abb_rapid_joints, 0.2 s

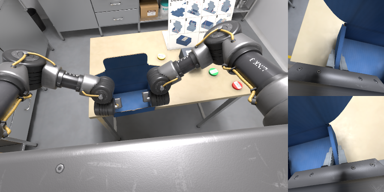R joints 73 8 -122 104 -60 -55 2, 462 -80 893, 50 4 -86, 6 -100 -2, 14. L joints 68 14 -118 107 -69 -59 10, 441 132 879, 48 4 -88, 8 -100 0, 9. Torso joints 903. Base. Head -6 63. Camera 112 -7 1578, 45 -4 -89, -10 -100 0
T_ROB_R: MoveAbsJ [73.1,7.5,-122.4,104.4,-60.1,-54.8,2.2], vmax, fine, tool0;
T_ROB_R: g_MoveTo 13.9;
T_ROB_L: MoveAbsJ [67.7,13.8,-117.8,107.0,-69.2,-58.7,9.8], vmax, fine, tool0;
T_ROB_L: g_MoveTo 9.1;
Set_torso [902.6];
Set_base [0.0,0.0,0.0];
Set_head [-5.6,63.1];

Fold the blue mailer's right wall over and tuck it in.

T_ROB_R: MoveAbsJ [71.8,6.8,-123.0,101.5,-58.9,-54.6,0.6], vmax, fine, tool0;
T_ROB_R: g_MoveTo 8.6;
T_ROB_L: MoveAbsJ [67.4,14.1,-118.6,107.0,-67.9,-60.2,8.6], vmax, fine, tool0;
T_ROB_L: g_MoveTo 4.8;
